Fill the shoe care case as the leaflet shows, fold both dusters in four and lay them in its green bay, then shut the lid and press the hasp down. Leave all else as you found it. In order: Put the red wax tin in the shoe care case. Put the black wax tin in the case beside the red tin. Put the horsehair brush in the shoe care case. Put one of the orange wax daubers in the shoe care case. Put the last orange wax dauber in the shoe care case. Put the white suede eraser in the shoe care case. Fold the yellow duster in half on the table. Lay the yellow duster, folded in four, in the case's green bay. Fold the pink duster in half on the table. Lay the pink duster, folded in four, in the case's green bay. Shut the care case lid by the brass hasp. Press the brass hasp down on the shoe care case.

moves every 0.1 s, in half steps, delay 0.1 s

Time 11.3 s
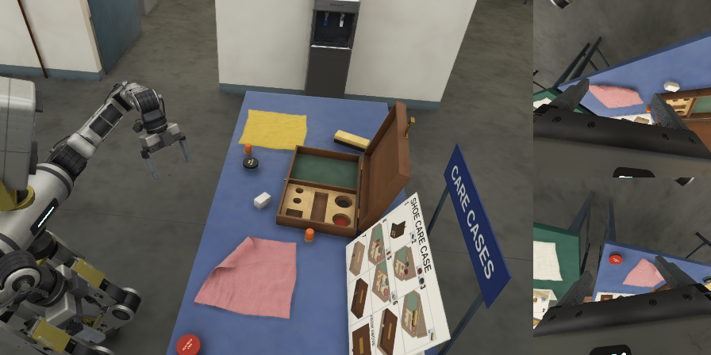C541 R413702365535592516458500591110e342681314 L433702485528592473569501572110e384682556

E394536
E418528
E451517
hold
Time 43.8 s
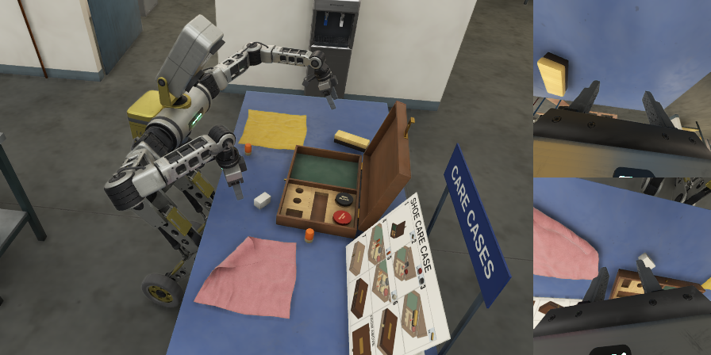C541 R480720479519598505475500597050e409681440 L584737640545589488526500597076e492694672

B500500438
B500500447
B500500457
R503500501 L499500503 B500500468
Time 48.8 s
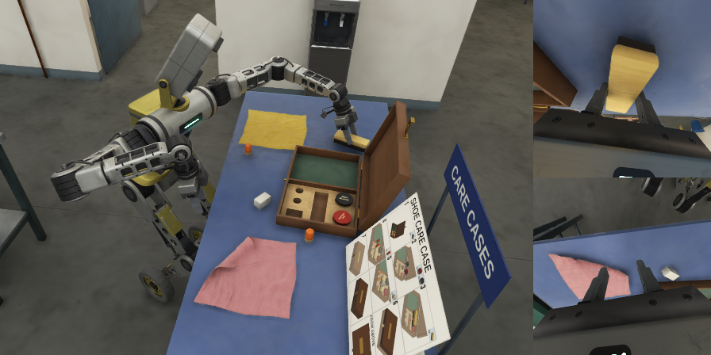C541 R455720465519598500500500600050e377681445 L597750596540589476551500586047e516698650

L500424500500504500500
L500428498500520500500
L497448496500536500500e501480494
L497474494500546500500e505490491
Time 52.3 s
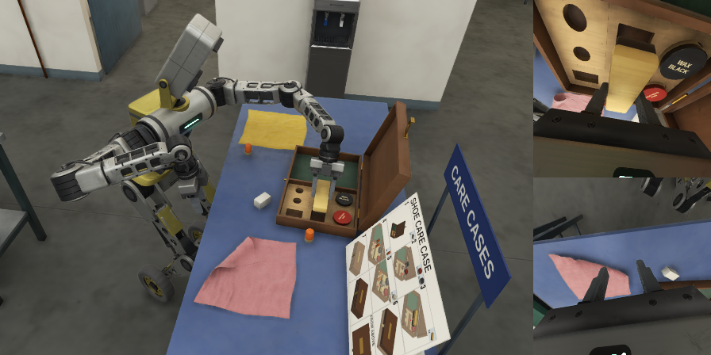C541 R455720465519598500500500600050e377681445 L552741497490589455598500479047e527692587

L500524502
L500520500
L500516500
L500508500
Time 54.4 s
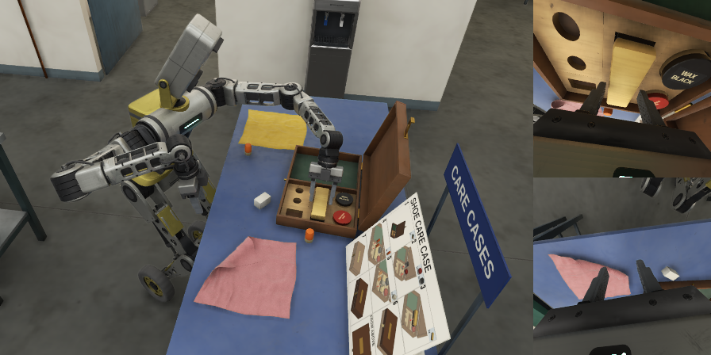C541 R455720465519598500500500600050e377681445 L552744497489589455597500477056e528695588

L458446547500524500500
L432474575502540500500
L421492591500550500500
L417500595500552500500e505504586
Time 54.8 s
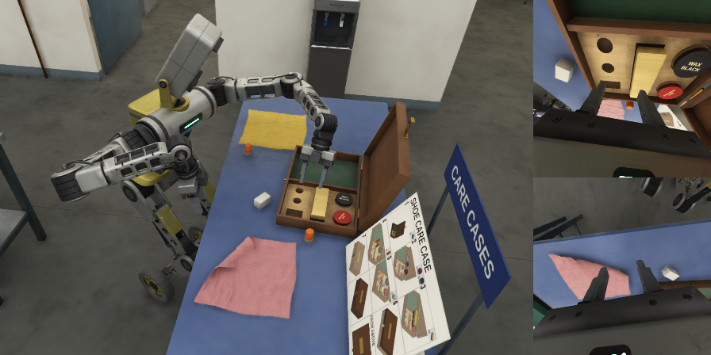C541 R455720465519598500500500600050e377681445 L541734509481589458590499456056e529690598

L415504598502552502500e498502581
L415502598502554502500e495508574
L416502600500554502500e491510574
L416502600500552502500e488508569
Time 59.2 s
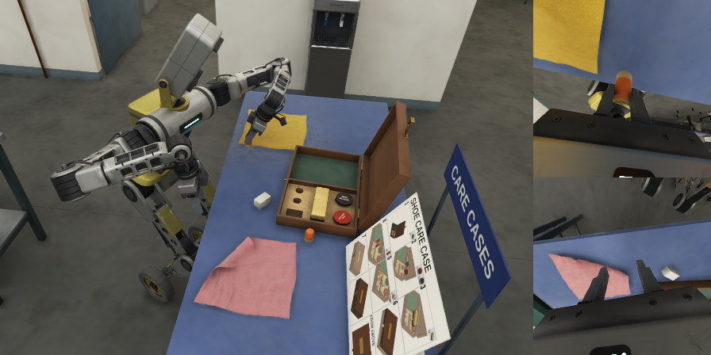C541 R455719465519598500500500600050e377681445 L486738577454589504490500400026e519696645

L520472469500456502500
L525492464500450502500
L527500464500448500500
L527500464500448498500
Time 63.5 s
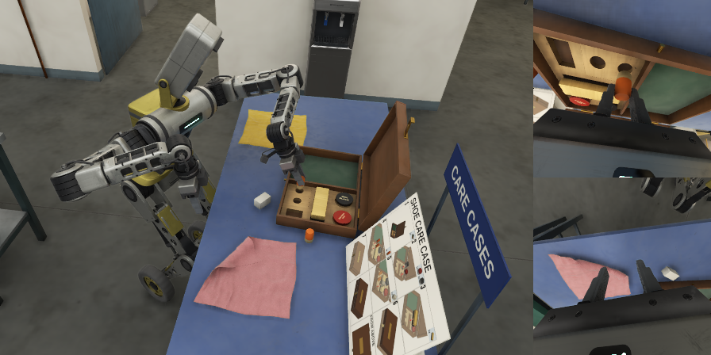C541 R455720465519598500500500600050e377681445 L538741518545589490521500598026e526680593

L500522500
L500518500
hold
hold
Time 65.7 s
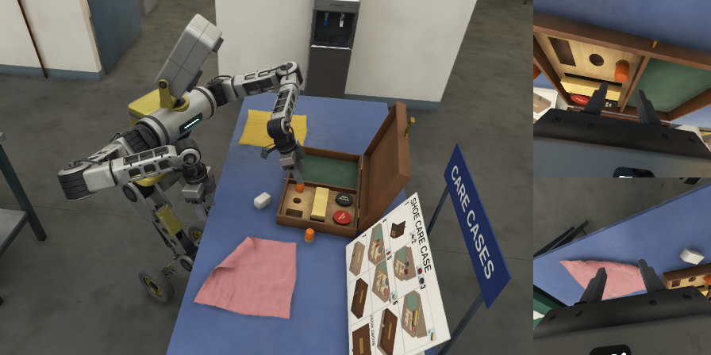C541 R462722459519598493530501595057e382679445 L537736520543589489527499596050e525678595

R541514466495554497500e541478504 L479466576509544509500
R541514466497552496500 L477472578510546511500
R541514466497552496500 L478476580510546513500
R541516466496552499500 L478478580510548513500
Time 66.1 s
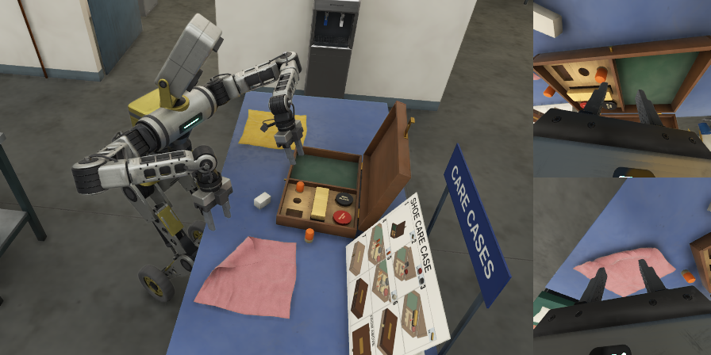C541 R472725452516597484566502575057e391675446 L532728537532593482557496582050e525677615

R539514466496552499500 L478478582510548511500
R539514466498554498500 L478476582510546511500
R539514466498554498500e557490514 L478476582510546513500
R539514466495552497500e557490516 L479478578510544511500
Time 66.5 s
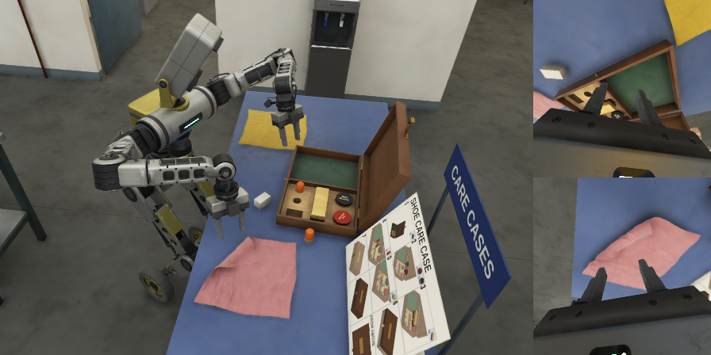C541 R481729444508597477590503543057e403673447 L527723555517596479582497557050e522682635

R540514468495552497500e557498516 L485484559509534509500
R540516468498552498500e561504517 L489488538507522505500
R540516468498552498500 L497496519503510504500
R540514468495552497500
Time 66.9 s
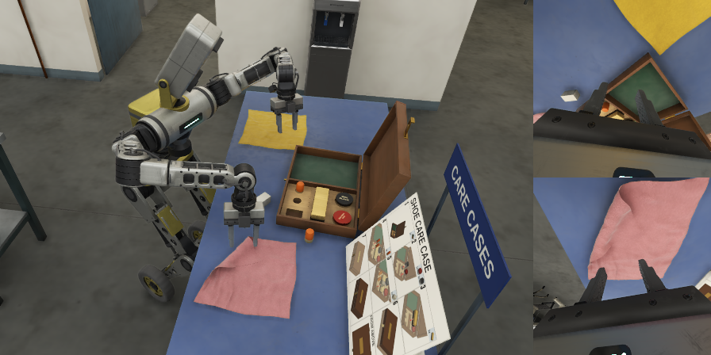C541 R490732437499596473600502503057e417673451 L524719566508598481593499537050e517686645

R540514468496552499500
R538514470496550499500
R529512477498538498500
R520506485498526498500
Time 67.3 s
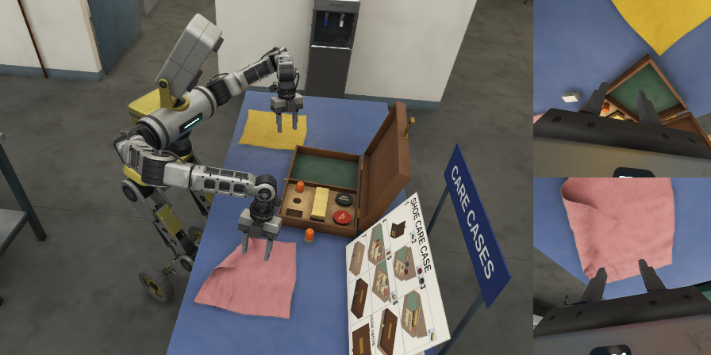C541 R498735430489596473594501465057e431677456 L525720566507598481593500536050e517686646

R509502493498514498500
hold
R500500498
hold
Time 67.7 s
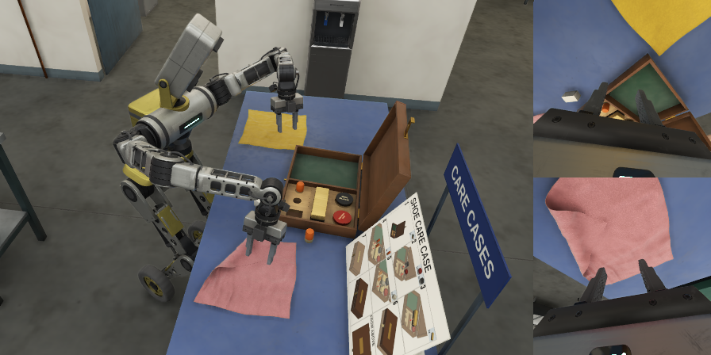C541 R500735429487595473590500457057e436680458 L524720566507598481593500536050e517686646

B500500501
B500500510
B500500525
R502500502 L500500502 B500500542
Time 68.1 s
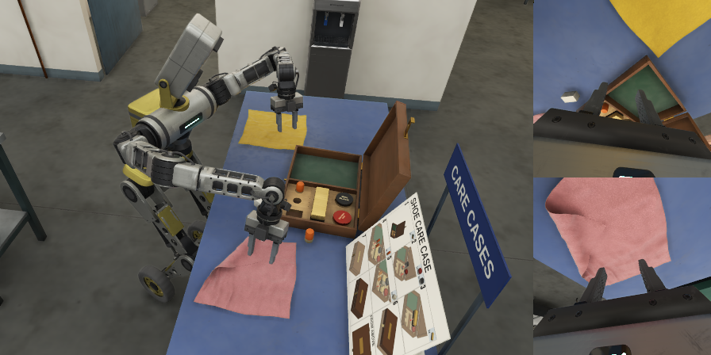C541 R503736430488596473591500459057e437680459 L524720569508598482592500538050e516686647

R502500504 B500500555
L500500502 B500500562
R502498502500498500500 B500500563
B500500559
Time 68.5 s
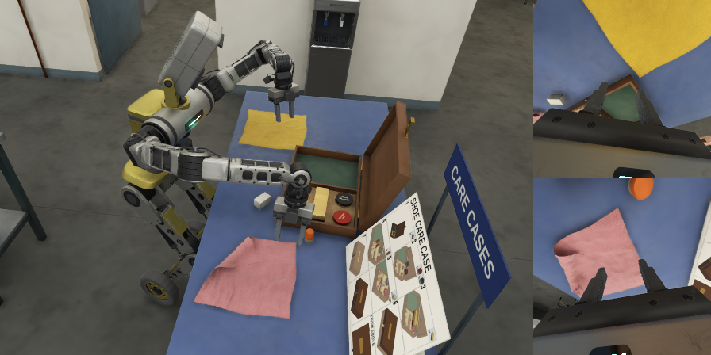C541 R525736448493595471597500476057e454680464 L523720588511598483584500554050e502686662

R500500500 B500500549
R498502498 B500500534
B500500517
R499500496
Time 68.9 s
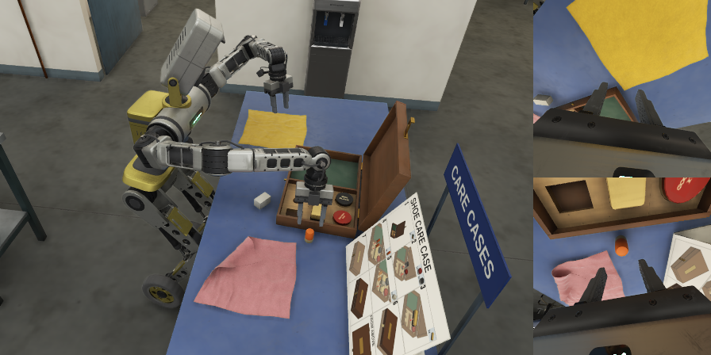C541 R540735464497595470599500489057e470680471 L519720602513598484577500564050e487686674

R499500496500502500500 L500500498
hold
hold
hold
E488500
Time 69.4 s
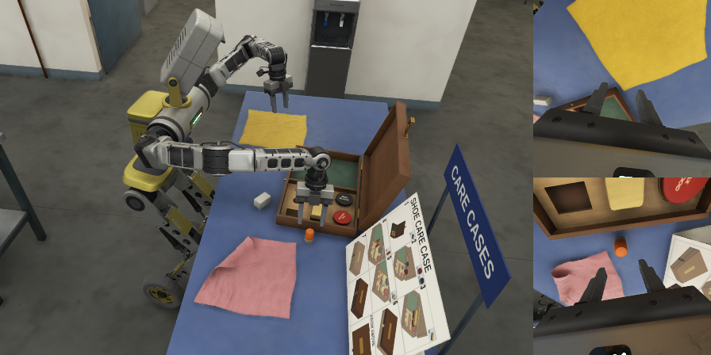C541 R540735463497595470599500488057e470680471 L519720602513598485576500564050e486686675

E462500
E428500
E399500
E382500
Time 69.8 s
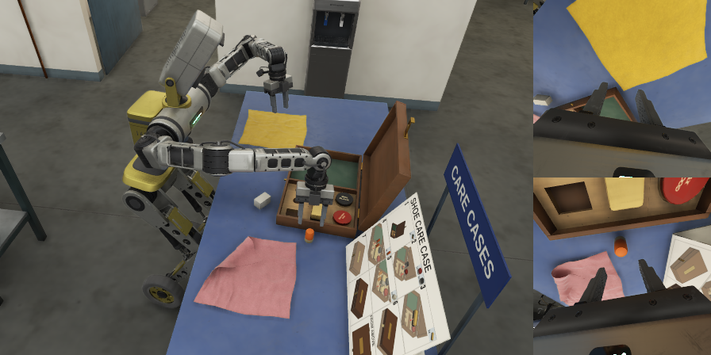C541 R540735463497595470599500489057e470680471 L519720602513598485576500564050e486686675

E383500
E401500
E434499
hold
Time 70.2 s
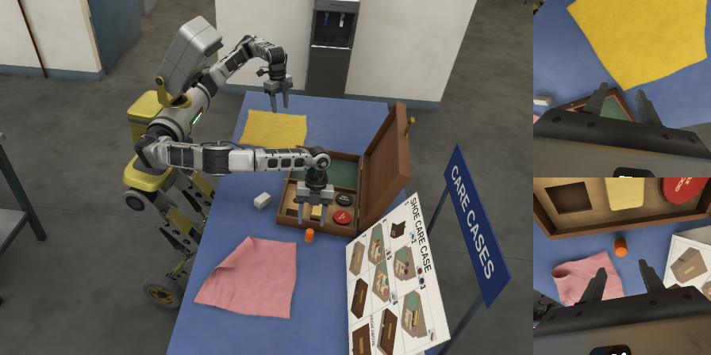C541 R540735463497595470599500489057e470680471 L519720602513598485576500564050e486686675

hold
hold
hold
hold
hold
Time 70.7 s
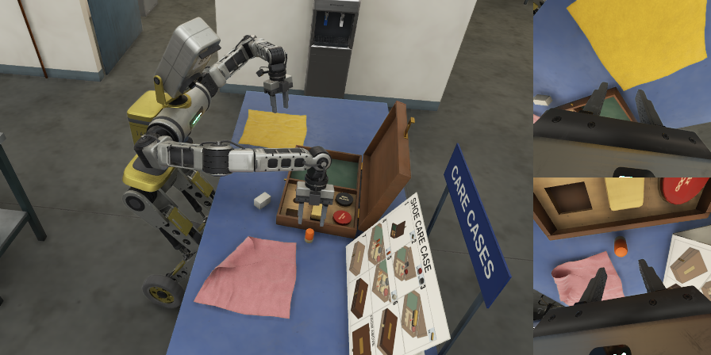C541 R540735463497595470599500489057e470680471 L519720602513598485576500564050e486686675

R502518499
R502536499
R501548497
R502550499
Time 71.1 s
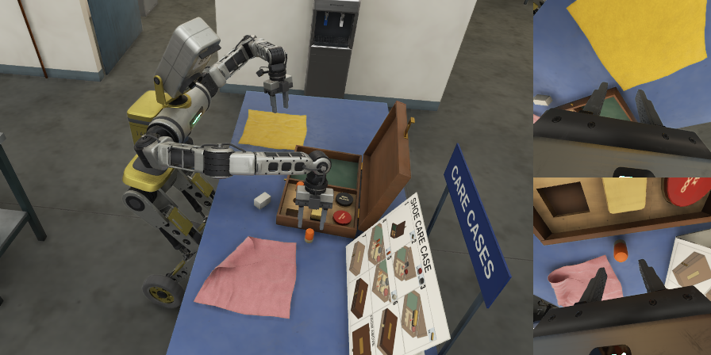C541 R540741463497595470599500488057e471682471 L519720602513598485576500564050e486686675

R500548500
R500536500
R500520500
hold
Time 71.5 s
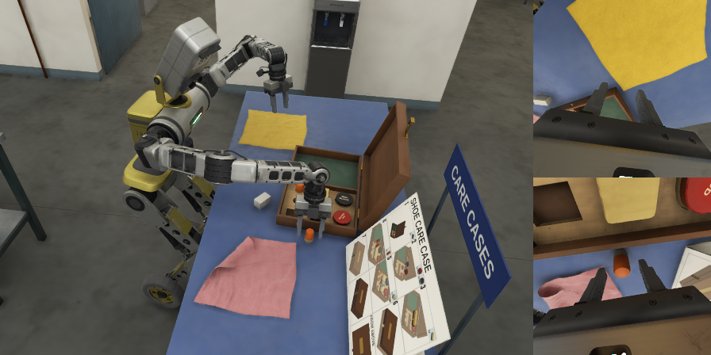C541 R540750463497595470599500488057e471686470 L519720602513598485576500564050e486686675

hold
R500498500500500500460
R500500500500500500460
R500500500500500500460
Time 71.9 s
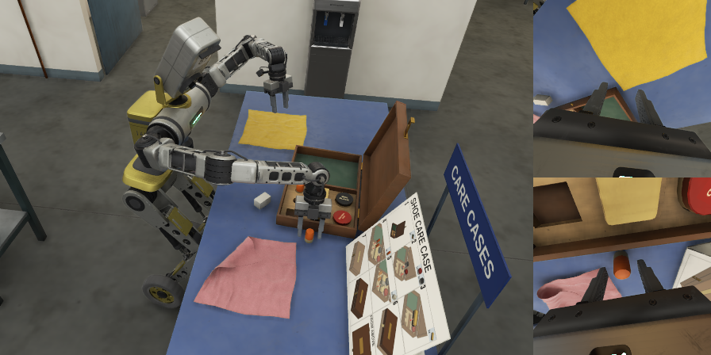C541 R540750463497595470599500489037e472687470 L519720602513598485576500564050e486686675

R500500500500500500473
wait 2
R500484500
R500464500
R501438502e497470509
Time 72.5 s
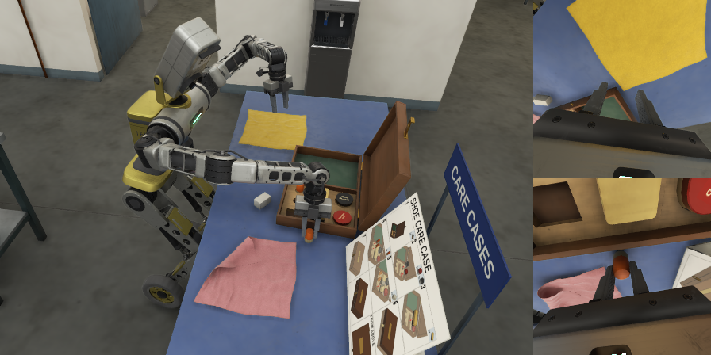C541 R540749463497595470599500489026e471686470 L519720602513598485576500564050e486686675

R500424504500496500500e493462512
R498428516500482500500e488462503
R497446525500466500500e482468495
R496472534500454500500e480476487
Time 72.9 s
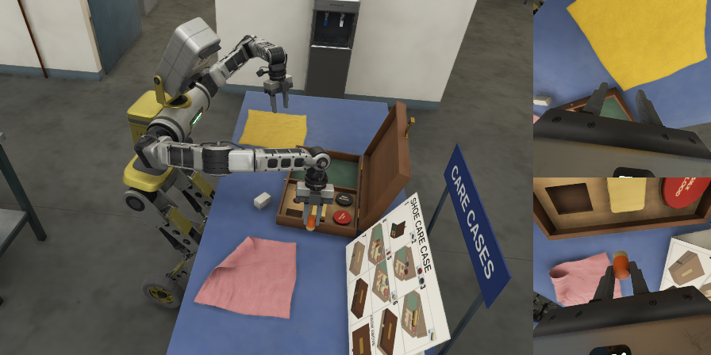C541 R540734465499595470600500495026e470679471 L519720602513598485576500564050e486686675

R495492541501450502500e478484484
R495500541501448502500
R495500541500446500500
R495500544500446500500
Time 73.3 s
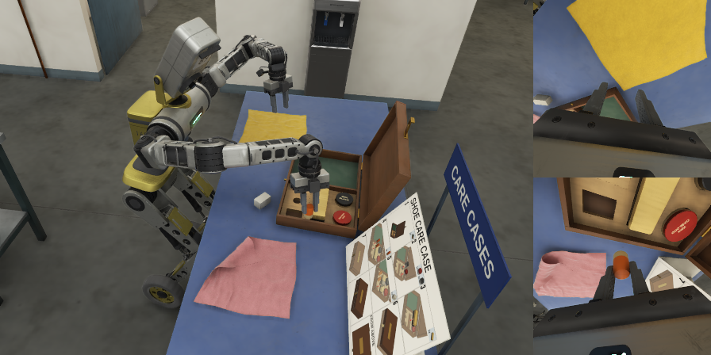C541 R539731474511595472593500537026e464674467 L519720602513598485576500564050e486686675

R495500544500448500500
R495500544500448500500
R495500544503448501500e488496489
R495500544503448501500e489496490
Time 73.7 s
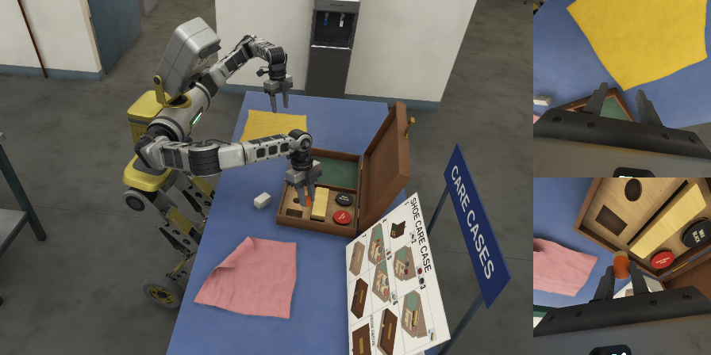C541 R538731483520595477574500567026e462674464 L519720602513598485576500564050e486686675

R493500545500448500500e492502491
R493502545500448500500e492504491
R493504545500450500500
R491518549500462500500
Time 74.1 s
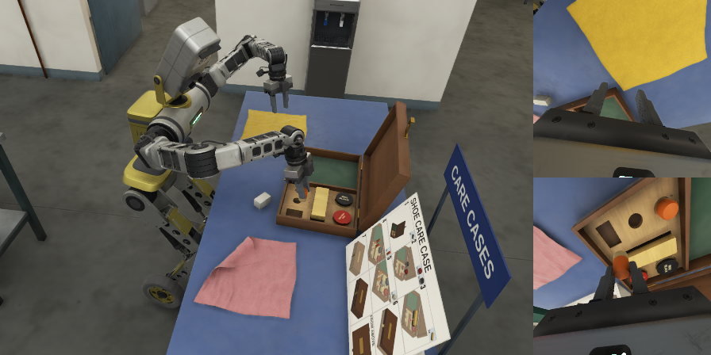C541 R537731492527595488542500591026e460674462 L519720602513598485576500564050e486686675

R490534551500474500500
R490538544
R493530530
R497518514501500502500
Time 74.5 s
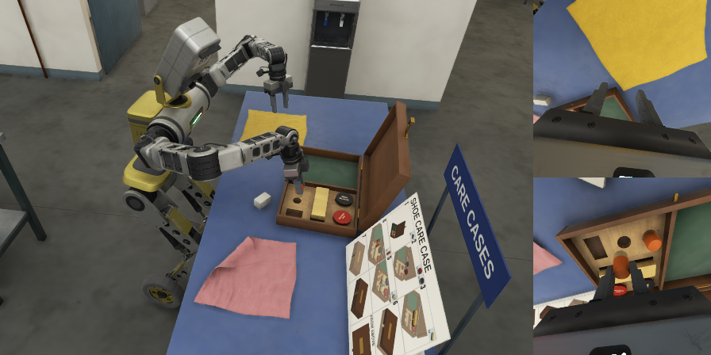C541 R535736503529595493522500598026e462677463 L519720602513598485576500564050e486686675

R500506504
hold
hold
hold
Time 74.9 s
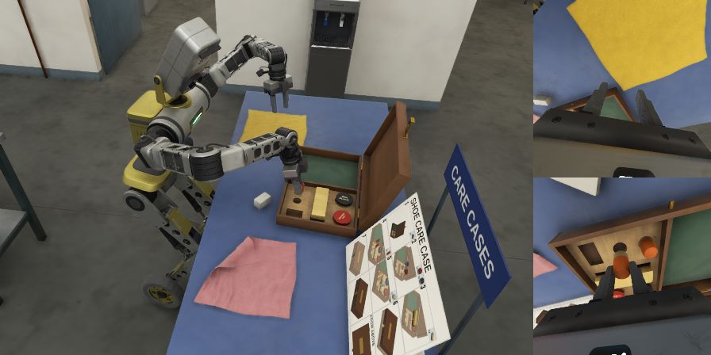C541 R534739505528596494522500598026e463677463 L519720602513598485576500564050e486686675

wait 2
R500510500499500498500
R500520500
R502524499
R502524499
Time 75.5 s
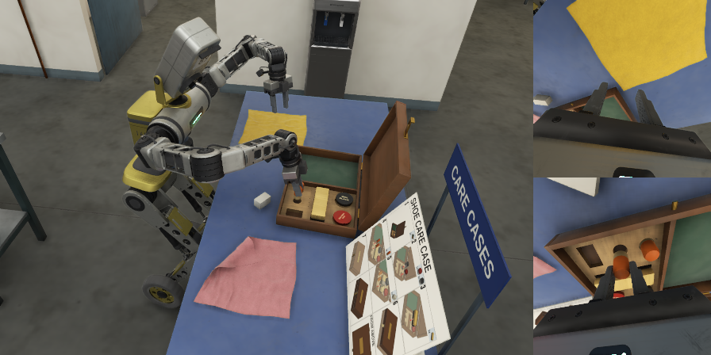C541 R535742505529595493522500598026e463678463 L519720602513598485576500564050e486686675

R501520502
R501516502
R500510500e502498503
hold
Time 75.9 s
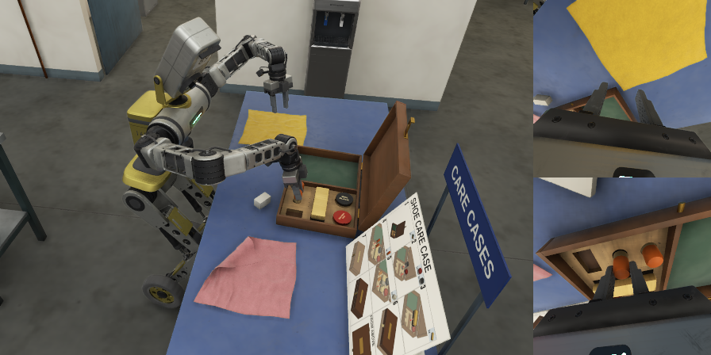C541 R535746505529595493522500598026e464680463 L519720602513598485576500564050e486686675

hold
hold
R500504500
R500510500
R500512500
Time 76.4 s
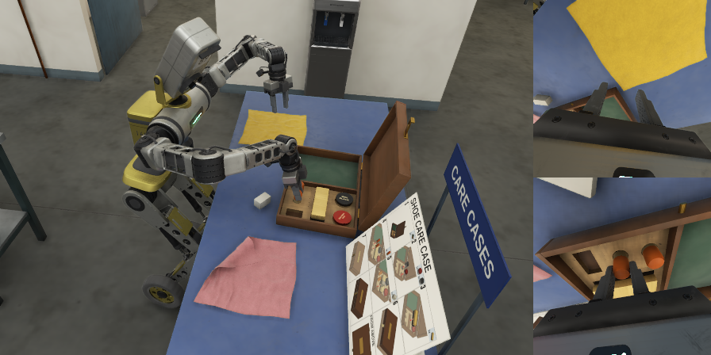C541 R535746505529595493522500598026e464680463 L519720602513598485576500564050e486686675

R500512500
hold
R499504498500500500510
R499504498500500500507
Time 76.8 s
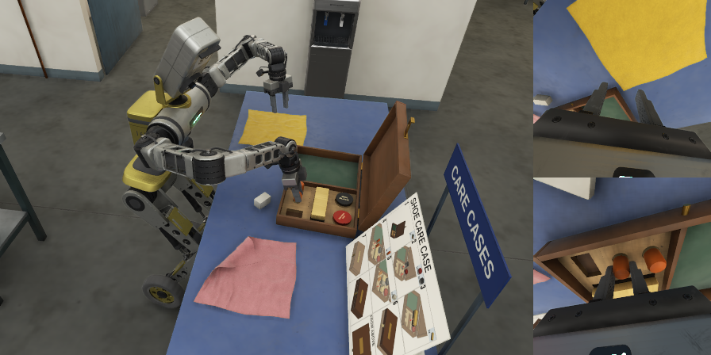C541 R535748505529595493522500598026e465681463 L519720602513598485576500564050e486686675

hold
hold
hold
hold
R500482500
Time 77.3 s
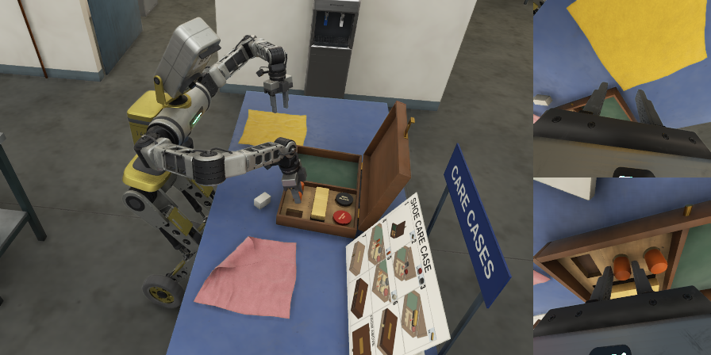C541 R535749505529595493522500598033e464681463 L519720602513598485576500564050e486686675

R500462500500498500528
R496442500500494500500
R489432502500486500500
R475450502500470500500e472480482
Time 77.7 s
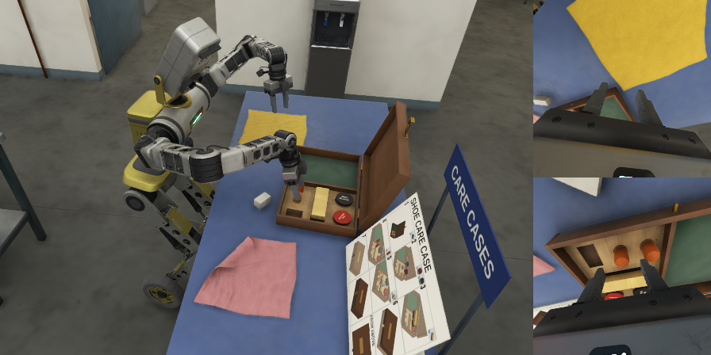C541 R534739505530595494518500598061e463678463 L519720602513598485576500564050e486686675

R463478502500454500500
R456494502500448500500
R454500503500446500500
R454500503501446502500
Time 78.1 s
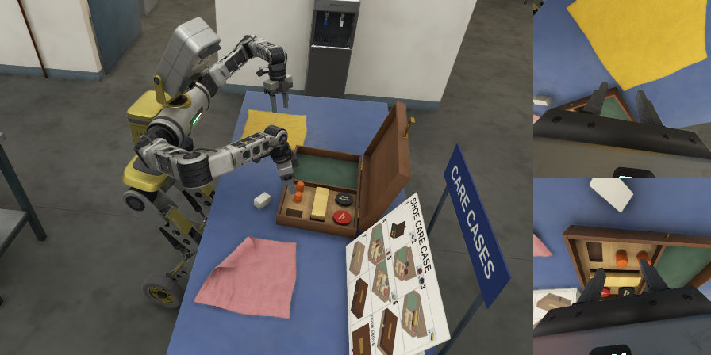C541 R526734505530595504484500599061e456677457 L519720602513598485576500564050e486686675

R456500502499446503500
R456502502498446501500e468508476
R453502501500448500500
R446506501500454500500
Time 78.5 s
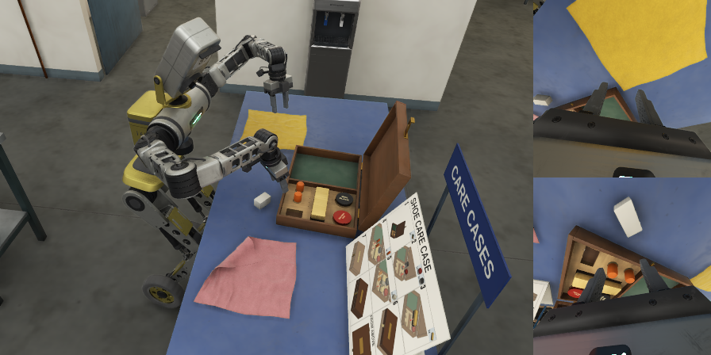C541 R516734506525595516446501584061e449680450 L519720602513598485576500564050e486686675

R443512501500464500500
R450516499500480500500
R461516499
R480510499
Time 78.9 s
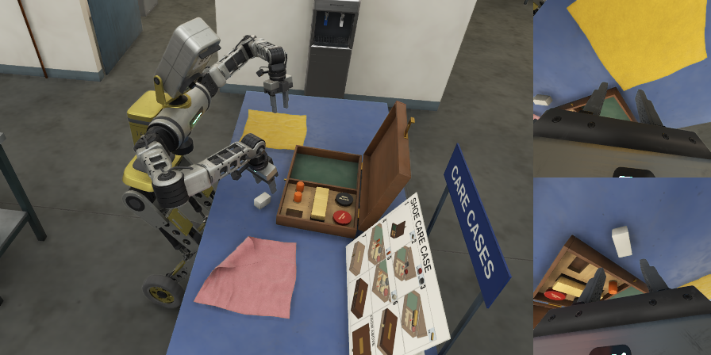C541 R504737506522595521428501570061e441684445 L519720602513598485576500564050e486686675

hold
R500500500
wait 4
R501516502
R501534502499502503500
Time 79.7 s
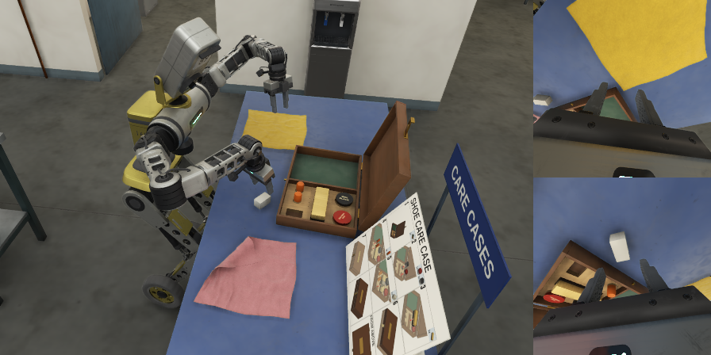C541 R503738506521595521429501570061e439685444 L519720602513598485576500564050e486686675

R501548502
R501554502
R499548503e507512500
R500536500500502500500e506508501
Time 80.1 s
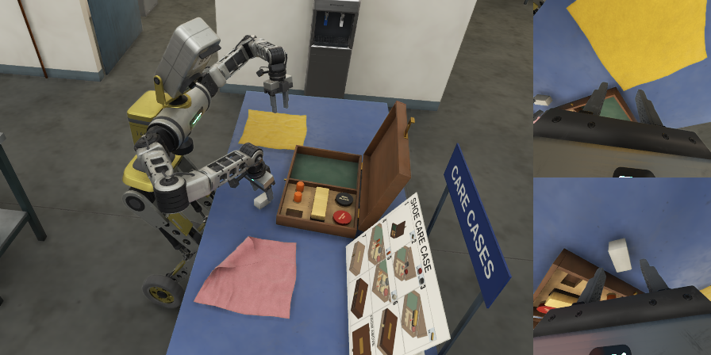C541 R503747506520596521429500571061e441689444 L519720602513598485576500564050e486686675

R500520500e503504501
R500506500
hold
R500498500500500500460
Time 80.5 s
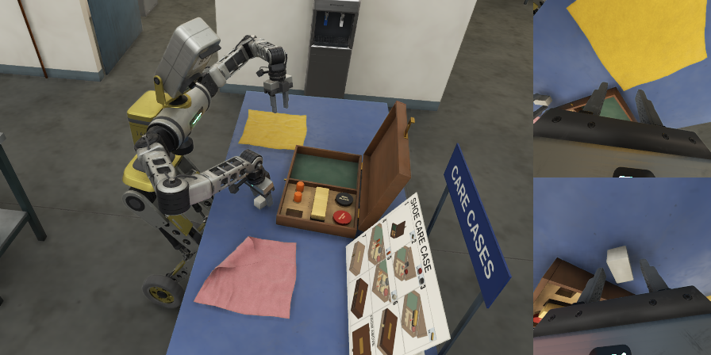C541 R503752506520596520430500571061e442689444 L519720602513598485576500564050e486686675

R500500500500500500460
R500500500500500500460
R500500500500500500490
R500500500500500500490
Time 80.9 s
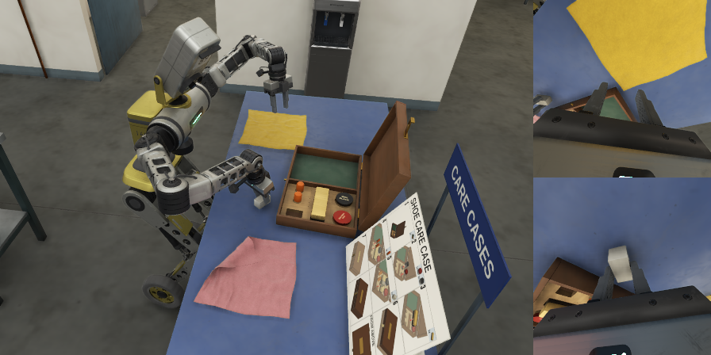C541 R503752506521596520430500571029e442689444 L519720602513598485576500564050e486686675

R500500500500500500490
R500500500500500500490
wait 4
R500484500
R500466500
R502442499
R503426498500502500500
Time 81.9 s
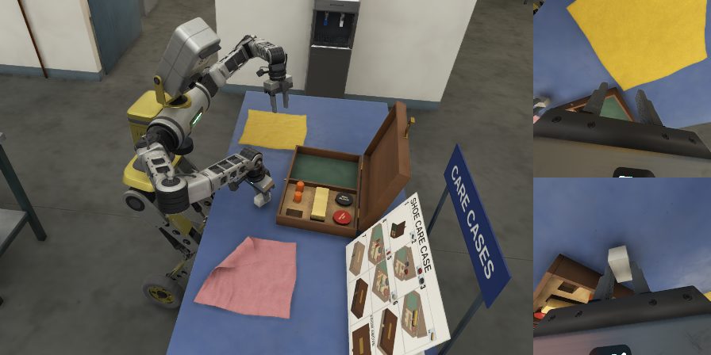C541 R503748506521596520430500571028e441688444 L519720602513598485576500564050e486686675

R512428492500516500500
R523442488500530500500e502468511
R532468484500542500500
R538490478500548500500
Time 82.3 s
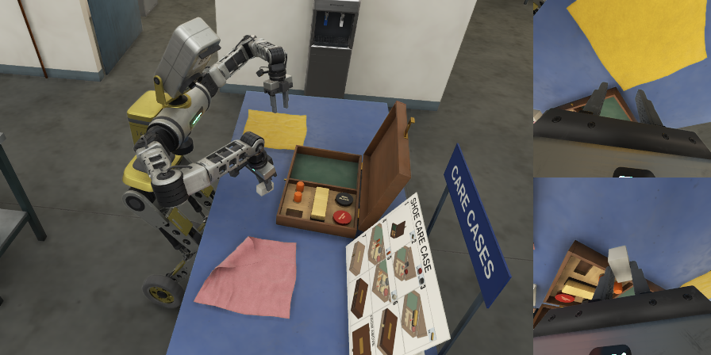C541 R506734505523596518439500579028e441682445 L519720602513598485576500564050e486686675

R539500475500550500500
R539500475500552500500
R538500478499552498500e521484518
R537500476499552498500e522484519
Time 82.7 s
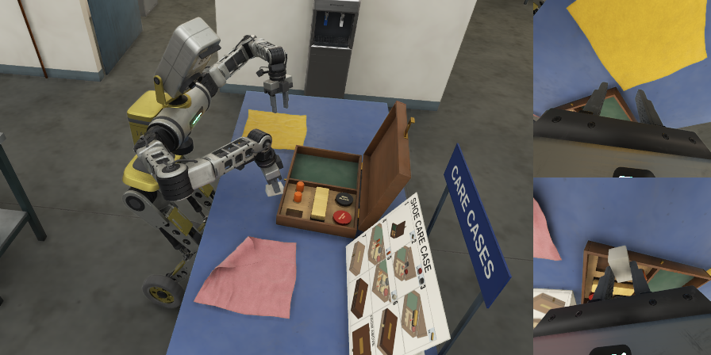C541 R514732500528596508473500596028e444680448 L519720602513598485576500564050e486686675

R537500476500552500500e525488520
R539506475500548500500e526488522
R543522475500536500500e528500518
R543534475499522498500
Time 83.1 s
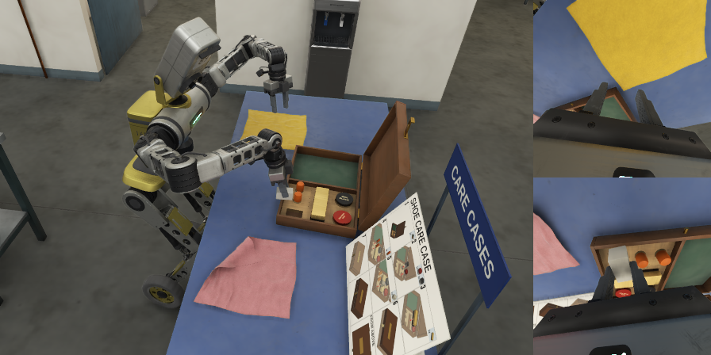C541 R523733494529596497511500599028e450677452 L519720602513598485576500564050e486686675

R535538480500510500500
R525528487
R512514492
R503504498
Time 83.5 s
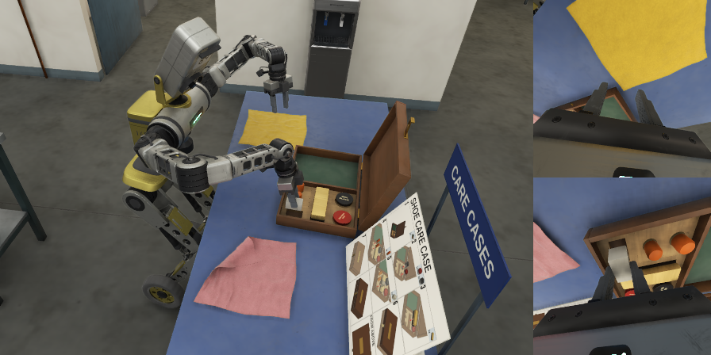C541 R530740490528596494522500598028e455680454 L519720602513598485576500564050e486686675

hold
hold
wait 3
R500510500499500498500
R500520500
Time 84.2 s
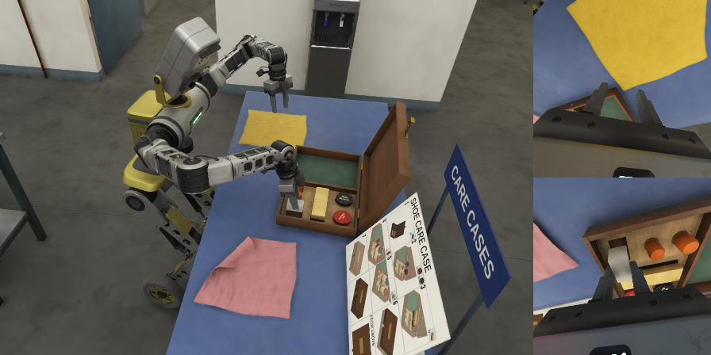C541 R531741490528596494522500598028e455680454 L519720602513598485576500564050e486686675

R498526501
R498524501
R500520500
R500516500
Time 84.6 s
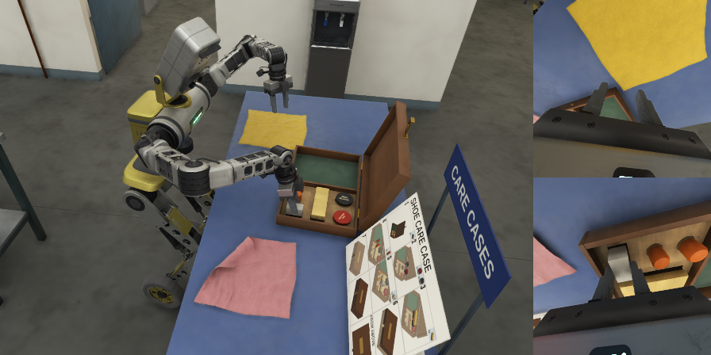C541 R531746490529596493522500598028e455682454 L519720602513598485576500564050e486686675

hold
hold
hold
R502504499
R500510500
